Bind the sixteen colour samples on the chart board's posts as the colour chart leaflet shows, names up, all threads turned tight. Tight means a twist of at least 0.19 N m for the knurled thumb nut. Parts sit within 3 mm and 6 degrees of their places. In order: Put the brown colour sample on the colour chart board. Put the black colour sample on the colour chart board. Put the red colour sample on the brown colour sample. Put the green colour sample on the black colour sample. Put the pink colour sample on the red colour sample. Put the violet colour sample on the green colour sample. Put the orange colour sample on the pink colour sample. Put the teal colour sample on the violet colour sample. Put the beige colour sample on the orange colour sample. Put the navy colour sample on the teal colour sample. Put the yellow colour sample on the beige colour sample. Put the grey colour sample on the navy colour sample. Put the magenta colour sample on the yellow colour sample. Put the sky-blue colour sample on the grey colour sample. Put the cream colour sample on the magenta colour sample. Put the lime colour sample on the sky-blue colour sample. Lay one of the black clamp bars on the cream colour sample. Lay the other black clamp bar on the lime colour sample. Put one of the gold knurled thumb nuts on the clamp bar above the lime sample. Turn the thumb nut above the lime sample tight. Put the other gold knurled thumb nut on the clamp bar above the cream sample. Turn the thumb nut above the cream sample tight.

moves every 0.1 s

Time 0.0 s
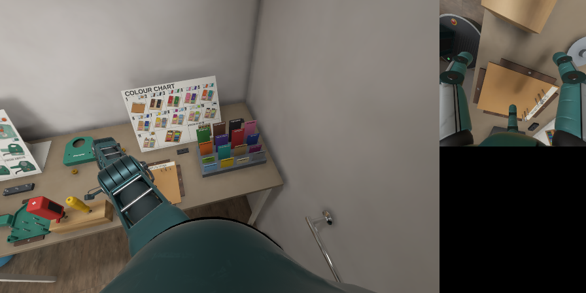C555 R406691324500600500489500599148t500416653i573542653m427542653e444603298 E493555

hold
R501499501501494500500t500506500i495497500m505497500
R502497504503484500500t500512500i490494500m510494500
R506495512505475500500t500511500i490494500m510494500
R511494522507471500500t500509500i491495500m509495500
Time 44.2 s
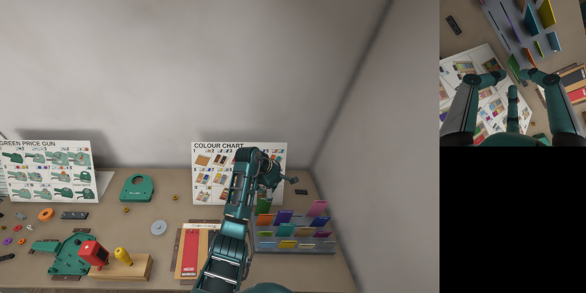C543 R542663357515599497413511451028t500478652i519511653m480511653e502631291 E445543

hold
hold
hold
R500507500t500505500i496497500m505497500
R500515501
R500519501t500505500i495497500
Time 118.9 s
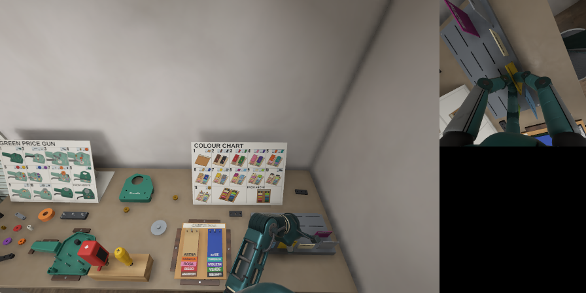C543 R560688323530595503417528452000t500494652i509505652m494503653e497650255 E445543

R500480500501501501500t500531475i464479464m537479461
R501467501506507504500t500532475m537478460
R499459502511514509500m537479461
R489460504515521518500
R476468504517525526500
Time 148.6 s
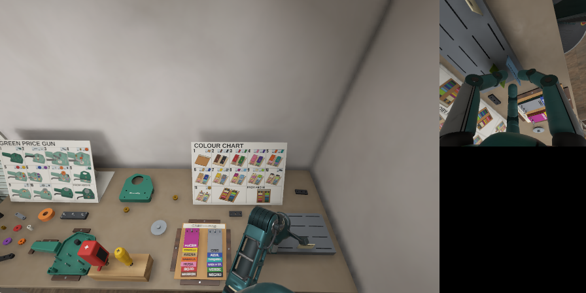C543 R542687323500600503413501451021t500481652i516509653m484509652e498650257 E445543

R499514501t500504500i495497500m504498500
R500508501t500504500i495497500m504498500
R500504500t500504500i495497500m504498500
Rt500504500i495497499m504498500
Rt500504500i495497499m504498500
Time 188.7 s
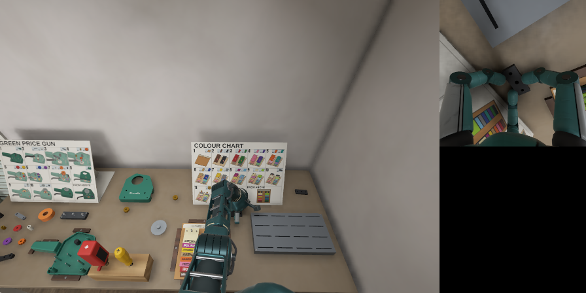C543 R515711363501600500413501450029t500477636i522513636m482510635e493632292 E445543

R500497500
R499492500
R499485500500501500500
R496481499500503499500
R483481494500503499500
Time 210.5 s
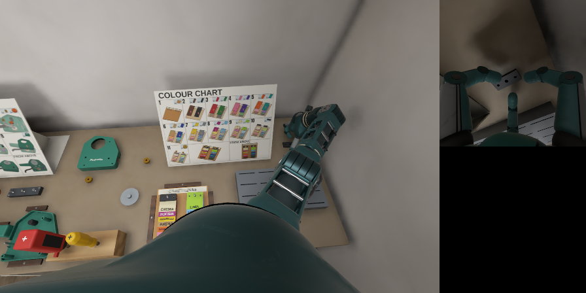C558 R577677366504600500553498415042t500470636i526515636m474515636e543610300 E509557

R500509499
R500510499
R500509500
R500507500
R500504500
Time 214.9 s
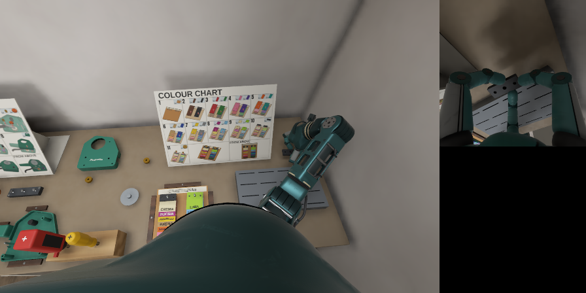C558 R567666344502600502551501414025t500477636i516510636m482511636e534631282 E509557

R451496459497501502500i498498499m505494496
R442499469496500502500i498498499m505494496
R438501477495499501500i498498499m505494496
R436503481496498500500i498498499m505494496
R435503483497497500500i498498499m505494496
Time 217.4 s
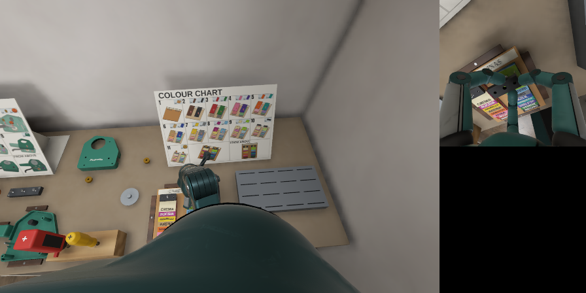C558 R478668308504600501557498418026t500477636i517510636m482511636e500648241 E509557

R502501501501500496500i500498500m504496497
R501503501501500496500i500498500m504496497
R500506500i500498499m504496497
R500507500i500498499m504496497
R500506500i500498499m504496497
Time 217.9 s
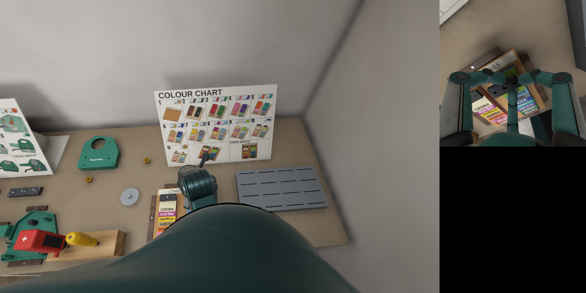C558 R479671308508600502557497418026t500477636i517510636m482511636e500648240 E509557

R500505500i500498500m504496497
R500505500i500498500m504496497
R500505500i500498500m504496497
R500506500i500498499m504496497
R500506500i500498499m504496497
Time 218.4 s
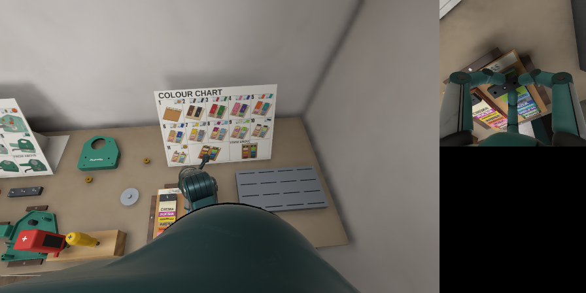C558 R479674308508600501557497418026t500477636i517510637m482511636e501648238 E509557

R501506500500501500500i500498499m504496497
R501505500i500498500m504496497
R500504500i500498500m504496497
R500504500i498499498m504496497
R500504500m504496497
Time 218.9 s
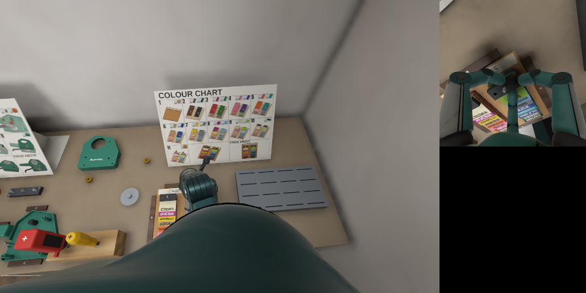C558 R479676308508600501556497417026t500477636i517510636m482511636e501648237 E509557

Ri499499499m504496497
Rm504496497
Rm504496497
Rm504496497
Rt500503498m504496497
Rt500501499m502498499
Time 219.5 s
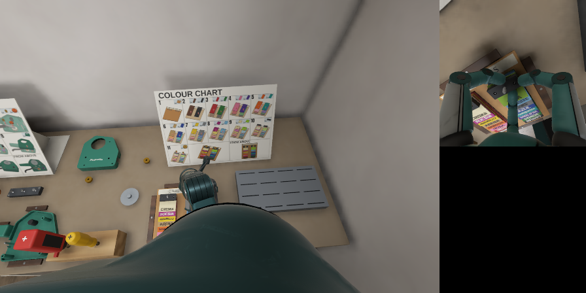C558 R479676308508600501556496417025t500477636i516509635m482511636e501648236 E509557

Rt500499500i501500500m499500500
hold
Rt500498500i502501500m498501500
Rt500497500i503502500m497501500
Rt500496500i504502500m496502500
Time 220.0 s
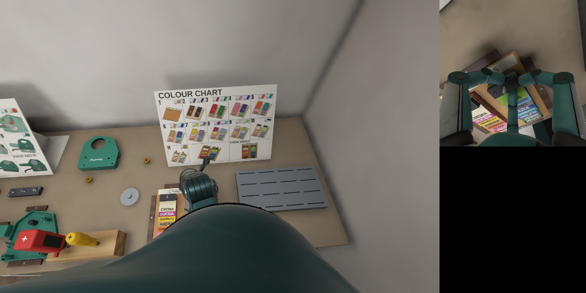C558 R479676308508600501556496417029t500475636i518510635m480512636e501648236 E509557

Rt500493500i508505501m493504500
Rt500495500i508504501
hold
hold
R500499500
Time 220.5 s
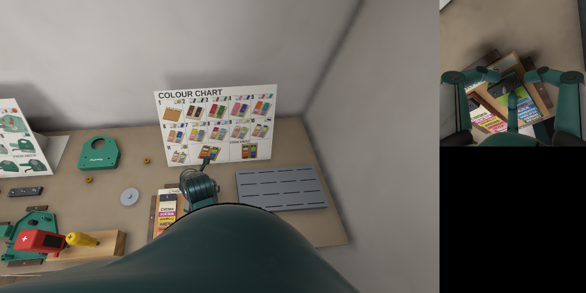C558 R479676308508600501556496417045t500469636i526515636m473515636e501648236 E509557

R500498500
R500491500
R500482500
R494471503498496501500
R486462508496491501500
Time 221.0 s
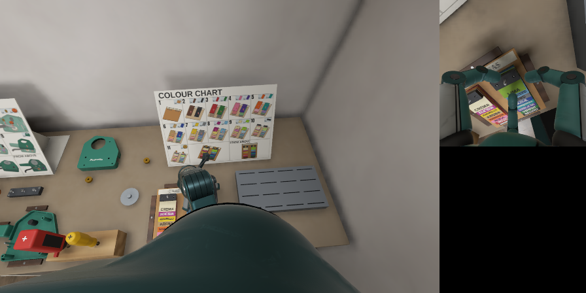C558 R478669309507600501558496418046t500469636i527515636m473516636e500648242 E509557

R476461514497485503500
R465467518500482506500
R466477515502484507500
R475487510503489506500
R487494505502495504500
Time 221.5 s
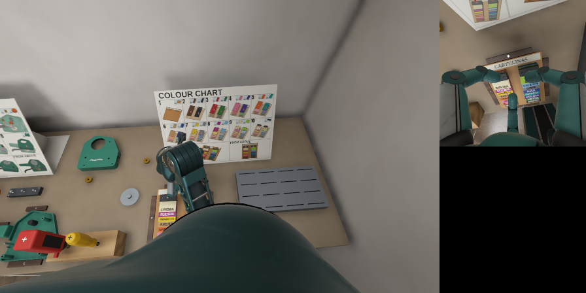C558 R464654316499600503577503436046t500469636i527515636m473516636e493646261 E509557

R495498502
hold
hold
hold
B500500496
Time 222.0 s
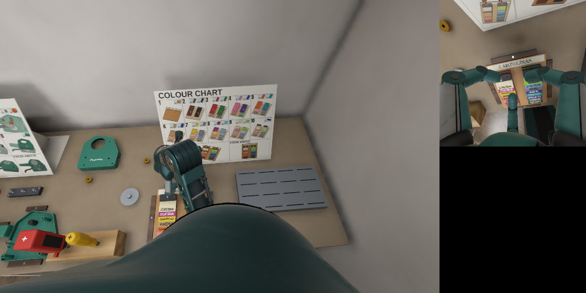C558 R462654316497600503578504437046t500469636i527515636m473516636e492646262 E509557

B500500486
B500500473
R501500500 B500500460
R502500501 B500500449
B500500439
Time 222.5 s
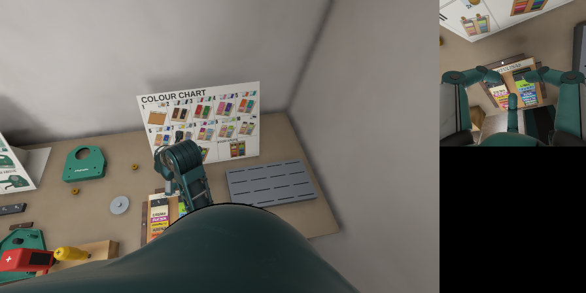C558 R462654316497600503578504437046t500469636i527515636m473516636e492646262 E509557

B500500432
B500500426
B500500424
B500500422
B500500423
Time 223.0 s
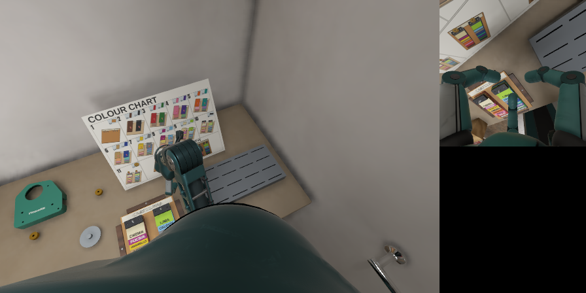C558 R462654317497600503578504437046t500469636i527515636m473516636e492646262 E509557

B500500427
B500500432
B500500440
B500500450
B500500461
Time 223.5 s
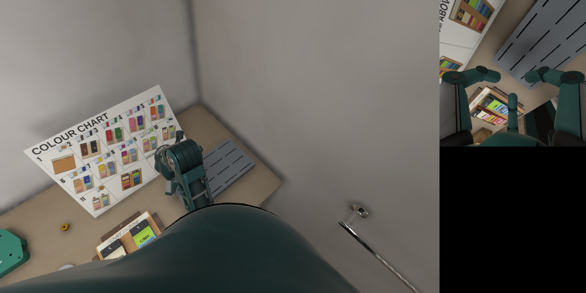C558 R462654317497600503578504437046t500469636i527515636m473516636e492646262 E509557

B500500472
R499500499 B500500485
B497500494
B490500493
B479500486
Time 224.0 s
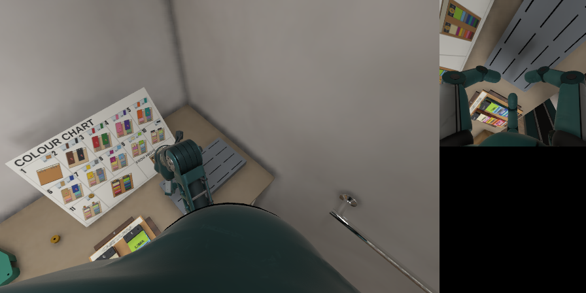C558 R462654316497600503578504437046t500469636i527515636m473516636e492646261 E509557

B467501477
B456501470
B447502464
R500499498 B441502459
B437503456
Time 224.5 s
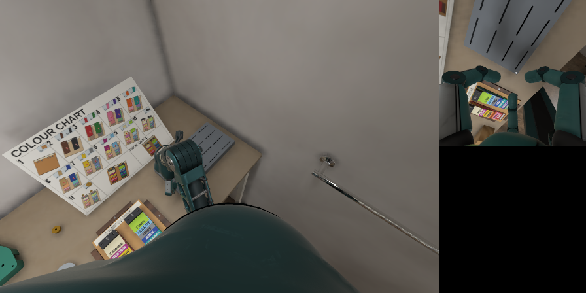C558 R462654316497600503578504437046t500469636i527515636m473516636e492646262 E509557

B434503455
B433503455
B434503455
B438502458
B444502462
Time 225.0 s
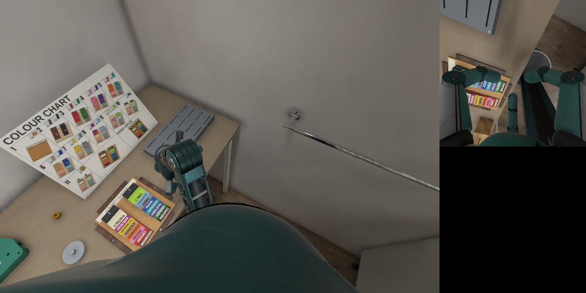C558 R462653317497600503578504437046t500469636i527515636m473516636e492646263 E509557

B452502466
B460501472
B470501481
B482501488
R499500502 B493500497
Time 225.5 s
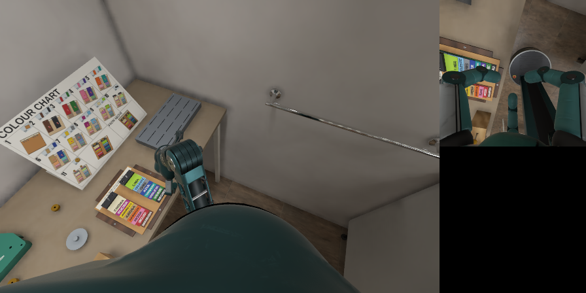C558 R462653317497600504578504437046t500469636i527515636m473516636e493646263 E509557

B499500508
R500501503 B501500521
B501500536
R499500498500499500500 B500500549
B500500559
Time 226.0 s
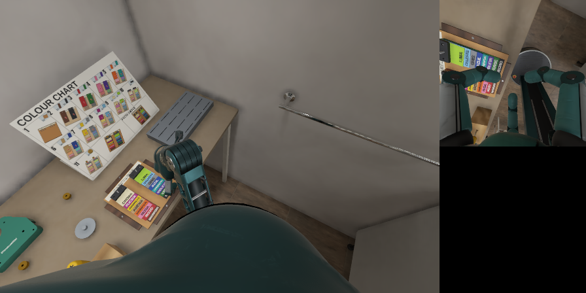C558 R462654316497600503578504437046t500469636i527515636m473516636e492646262 E509557

B500500567
B500500573
R500500501 B500500575
B500500574
B500500570
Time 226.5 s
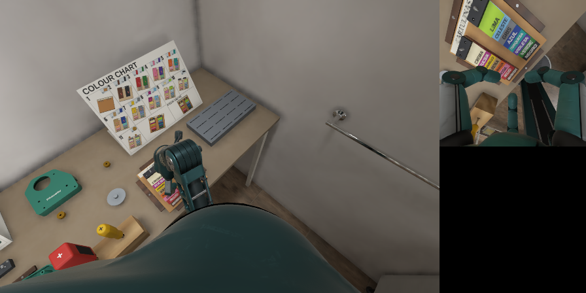C558 R462654316497600503578504438046t500469636i527515636m473516636e492646262 E509557

B500500563
B500500553
B500500541
B500500529
R501500500 B500500514
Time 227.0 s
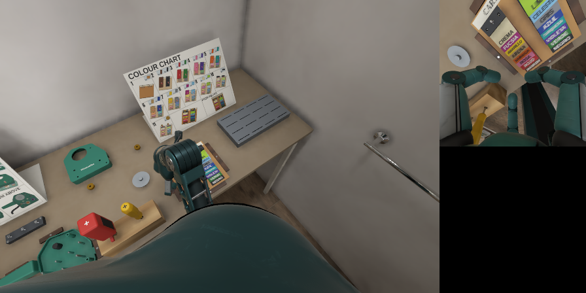C558 R462653316497600503578504438046t500469636i527515636m473516636e492646262 E509557

R501500500
hold
hold
hold
R500500500
hold
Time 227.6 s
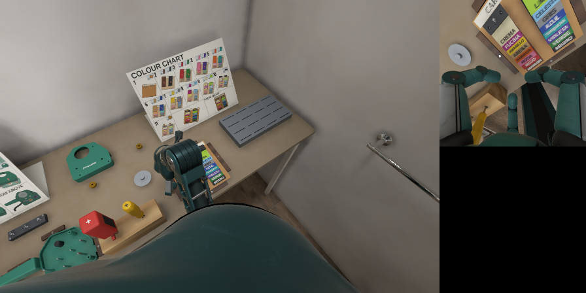C558 R462654316497600503578504438046t500469636i527515636m473516636e492646262 E509557

hold
R490502509499500499500t500503500i497498500m503498500
R478505519498499498500t500504500
R466507529497499496500
R458509536497499495500i499499499m502499499
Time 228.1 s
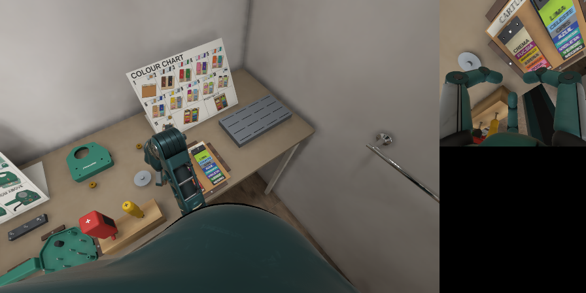C558 R451656325502600499579498438039t500472636i524514636m476514636e487643270 E509557

R453510538498499495500t500504498i495497497m505497497
R451511538499499495500t500500499i499499500m502499500
R450511538500500495500t500502499i496498499m504498499
R451512538501500496500t500498502i502501502m498501502
R452514538503499496500
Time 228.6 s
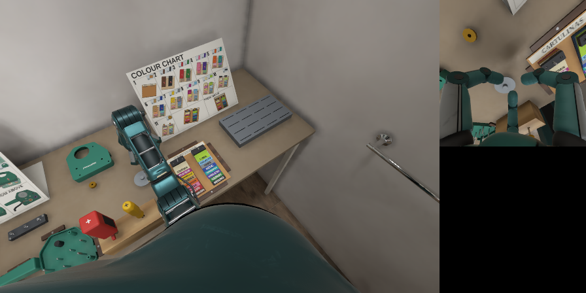C558 R426662346512599497579489440034t500474636i522512635m479512636e470631286 E509557

R454516537503499497500m497502501
R463516535503500499500
R475517532502501502500
R487517524500501504500
R496516517498501505500
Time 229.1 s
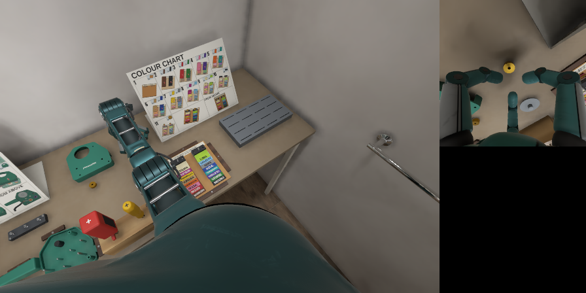C558 R412671361512599497578488439038t500473637i523513636m476514636e458614299 E509557

R500514510498501505500
R501511505498501504500
R500506501
hold
R500501500500500501500
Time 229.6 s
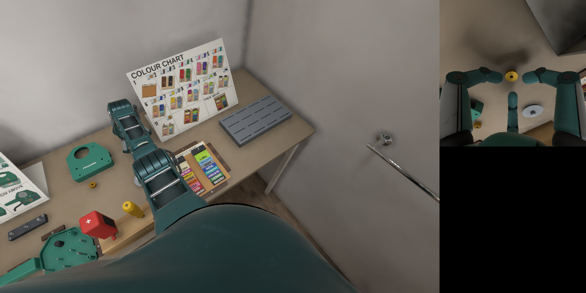C558 R411675363508599494578490439038t500473637i523513636m476514636e458611302 E509557

hold
R501500500
hold
hold
hold
R500505500t500506500i496498500m504498500
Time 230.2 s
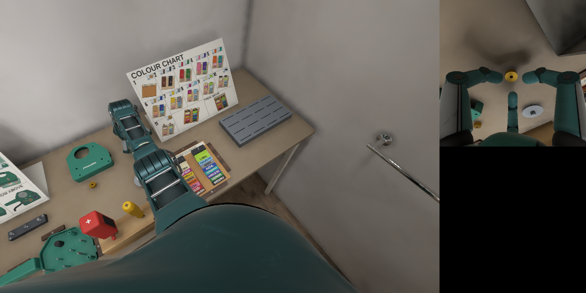C558 R412675363508600494578490439038t500473637i523513636m476514636e459611302 E509557

R501510501
R501512501t500506499i496498500m504498500
R501511501t500504499i496498500m504498500
R500508500t500503500i496498500m504498500
R500505500i496498500m504498500
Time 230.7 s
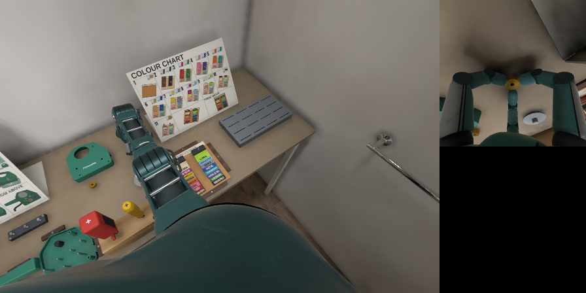C558 R412681363508600494578490439024t500480636i518510636m482511636e458610303 E509557

Rt500503500i496498500m504498500
Rt500499500i498499500m501500500
Rt500501498i498499498m502499498
Rt500502497i495497496m505497496
Rt500503498
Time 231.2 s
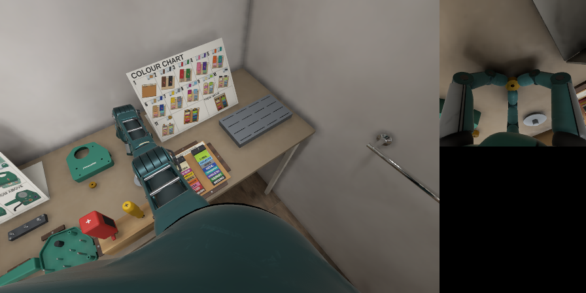C558 R412681363508600494578490439020t500481635i515509636m484509636e458609303 E509557

Rt500502499i497498498m504498498
hold
R500498500
R500494500
R500489500500499499500
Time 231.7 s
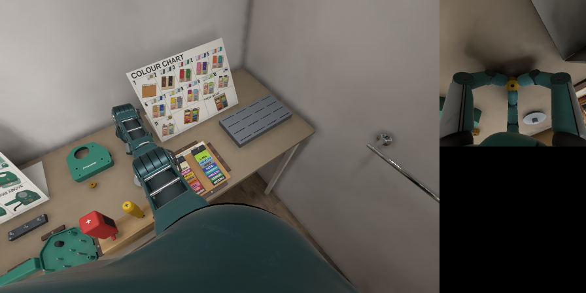C558 R412680363508600494578490439020t500481636i515509636m484509636e458610302 E509557

R500487500502493497500
R500486500505486495500
R501489498508475492500
R504491498511464489500
R507492498511458486500
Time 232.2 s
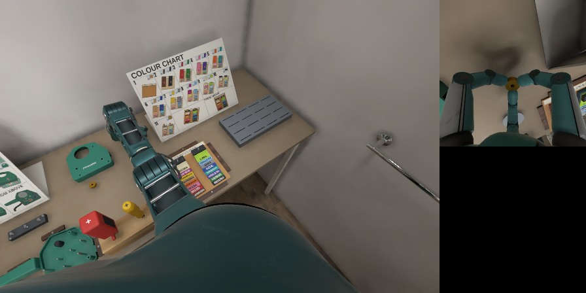C558 R413674364520597514596484476020t500481636i515509636m484509636e458614299 E509557

R510493499511456486500
R514494500510455486500
R516496501510455486500i497497498m504497498
R518496503510455486500t500503499i496497498m504497498
R519497503509455485500i496497497m505496497
